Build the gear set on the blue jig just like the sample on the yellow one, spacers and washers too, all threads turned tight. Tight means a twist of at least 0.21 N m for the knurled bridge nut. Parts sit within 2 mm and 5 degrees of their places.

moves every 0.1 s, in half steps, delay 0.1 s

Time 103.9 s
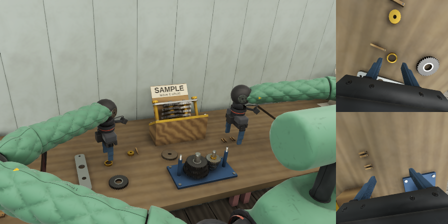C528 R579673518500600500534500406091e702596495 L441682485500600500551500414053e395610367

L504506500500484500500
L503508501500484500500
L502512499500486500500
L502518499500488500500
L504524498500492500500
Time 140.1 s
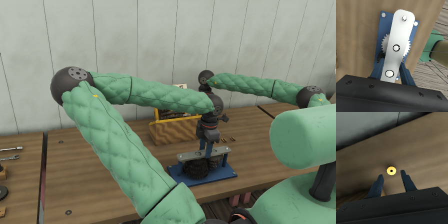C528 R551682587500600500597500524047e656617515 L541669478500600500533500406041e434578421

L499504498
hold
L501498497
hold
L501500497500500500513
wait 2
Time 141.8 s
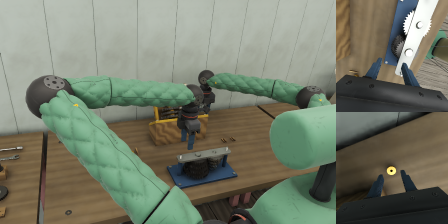C528 R551682587500600500597500524047e656617515 L517661484501600500536500407054e419582404

L392494526501494502500e463532461
L393498525501492502500e468532465
R501498497 L395500524501492502500e472532469
L392502526501492502500e474532473
L393502525500492500500e480528479
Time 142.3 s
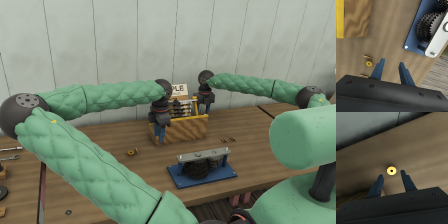C528 R551682587500600500597500524047e656618515 L488661491500600500542500409039e409589391

L393502525500492500500e482526483
L395504524501492502500e484528488
L396506526501492502500e487526493
L398506525501492502500e491526500
L398504525501492502500e493524504
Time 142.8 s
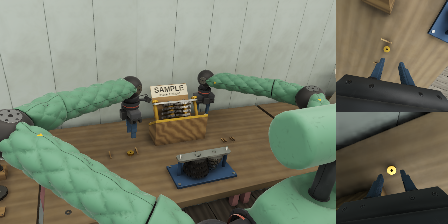C528 R551682587500600500597500524047e656617515 L459663499501600500549500413039e404595384

L393508525501492502500e494524506
L396510526501492502500e497520511
L394510527501492502500e500518516
L396508526501492502500e500522521
L397510523501494502500e502520524
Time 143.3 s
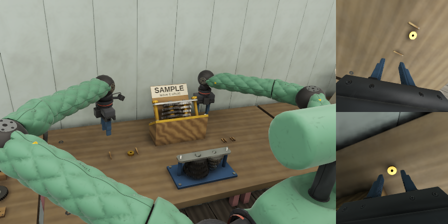C528 R551682587500600500597500524047e656617515 L430666507500600500555500417039e402600382

L395514524501494502500
L396514526501492502500
L398516525500492500500e507524544
L399520527500494500500e511522546
L399522527501494502500e513524554
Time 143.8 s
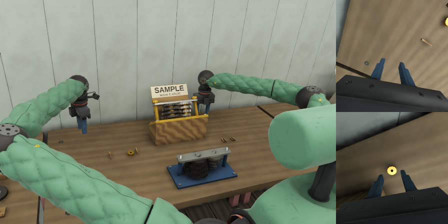C528 R551682587500600500597500524047e656617515 L402671514501600500560499420039e402604387

L406526523e514528556
L417526519501496502500
L436528516501496502500
L455526513
L474524507501498502500
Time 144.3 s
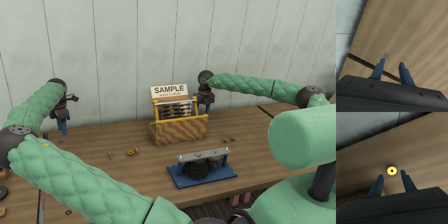C528 R551682587500600500597500524047e656617515 L380679519501600500563499423039e404610395

L490516503
L500506500
hold
hold
L502496499
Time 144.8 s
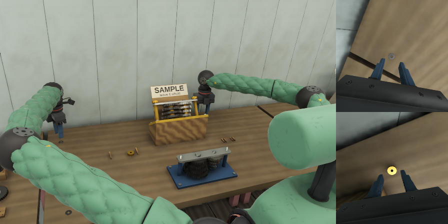C528 R551682587500600500597500524047e656617515 L377682520500600500564500423039e404612395

L503498501
L505508502
L506516503
L506528503e511520533
L505532502e511518533
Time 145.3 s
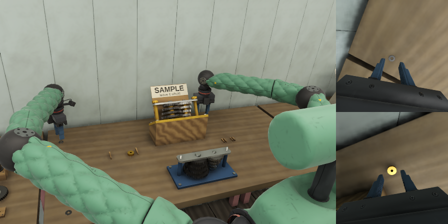C528 R551682587500600500597500524047e656617515 L378686521500600500564500423039e404613397

L504530500
L502522499
L502514499
L504508498
L504502498
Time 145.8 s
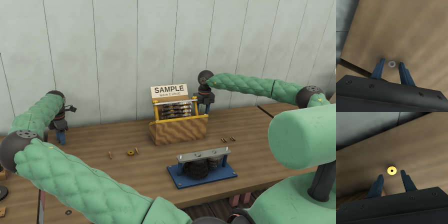C528 R551682587500600500597500524047e656617515 L378693522500600500564500423039e404615398

hold
hold
L503500496500500500461
hold
hold
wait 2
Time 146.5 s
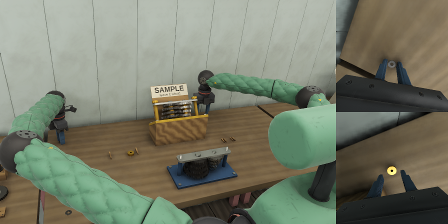C528 R551682587500600500597500524047e656617515 L378693521500600500564500423021e404616398

L502500499
L502498499
L507484496
L515466494
L540446485
L564436475500504500500e501472488
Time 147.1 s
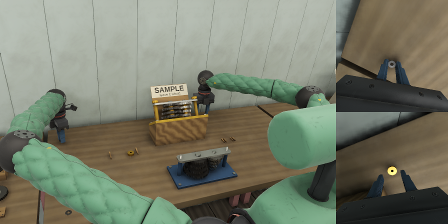C528 R551683587500600500597500524047e656617515 L381687520500600500564500423021e403613395

L581440468500506500500
L591448467500506500500
L597458464500506500500
L597464464497506499500e500482484
L600468462497506499500e502482492
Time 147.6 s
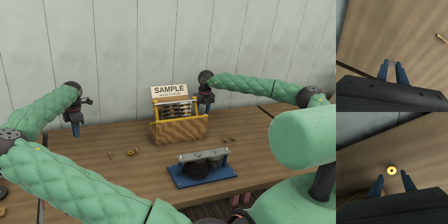C528 R551682587500600500597500524047e656617515 L404675511499600501559501420021e401606384

L603468463499508498500e503484496
L603472463499508498500e502488495
L603474463499508498500e503490501
L600476462499508498500e505490504
L603478463499508498500e506488506
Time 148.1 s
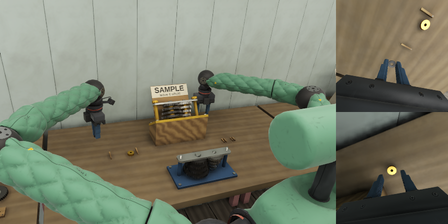C528 R551682587500600500597500524047e656617515 L427669503499600501554501416021e400602379

L605480462499508498500
L605480462500508500500
L600480462500510500500e509488518
L600480462499510498500e512482523
L603482463499508498500e514482526
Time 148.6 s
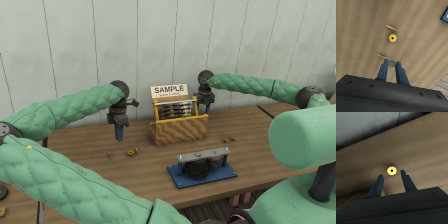C528 R551682587500600500597500524047e656618515 L457664491500600501547501412021e402596377

L603484463499508498500e514484531
L605486462500508500500e516484534
L601484464500508500500e516482534
L603484463499508498500e522480541
L603484463499508498500e524478544
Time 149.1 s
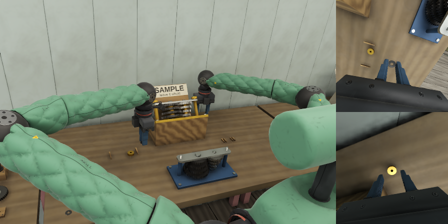C528 R551682587500600500597500524047e656617515 L483661482500600501540501408021e405590383

L602486461500506500500e525480546
L602488461500506500500e529476550
L595492465499506498500e531478549
L583492469499506498500e530480547
L568494475
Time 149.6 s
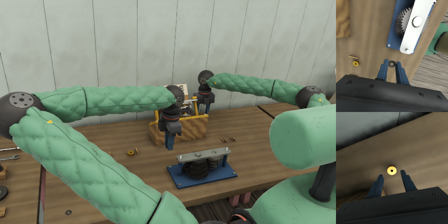C528 R551682587500600500597500524047e656618516 L508659472500600500535500406021e413583392

L555496480500502500500
L535502486
L522504490
L511500494
hold
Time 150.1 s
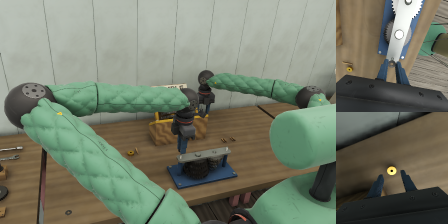C528 R551682587500600500597500524047e656617516 L517660469500600500534500406021e416581397

hold
hold
L501508497
L499518498
L499522498
L501520497
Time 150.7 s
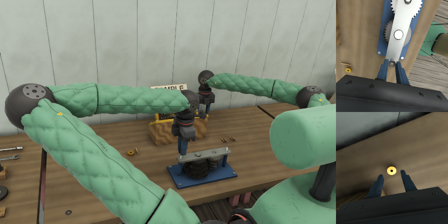C528 R551682587500600500597500524047e656617515 L516662469500600500534500406021e415582398

L501520497e502510512
L501518497
L502514499
L502510499
hold
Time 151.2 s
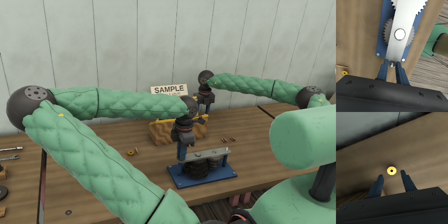C528 R551682587500600500597500524047e656617515 L516668469500600500534500406021e415584399

L501500497
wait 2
L501500497500502500513
hold
L501500497500500500500
hold
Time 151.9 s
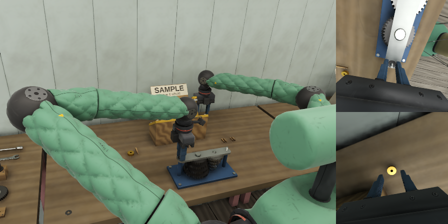C528 R551682587500600500597500524047e656618515 L516668469500600500534500406026e415584399

hold
hold
L495494496
L485484490
L464476476
L436478462e463516431
